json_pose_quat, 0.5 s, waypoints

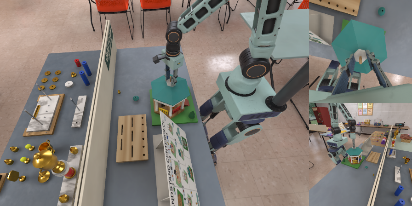R 371 -98 1005, 0 0 -100, 45 -89 0, 37. Base. Camera 522 497 1659, -6 -57 -82, -99 13 -2
{"arm": {"position": [0.371, -0.098, 1.005], "rotation": [0.001, 0.972, 0.233, -0.003], "gripper": 0.037}, "base": [0.000, 0.000, 0.000]}

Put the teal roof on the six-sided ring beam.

{"arm": {"position": [0.373, -0.098, 0.999], "rotation": [0.000, 0.972, 0.233, -0.002], "gripper": 0.027}}
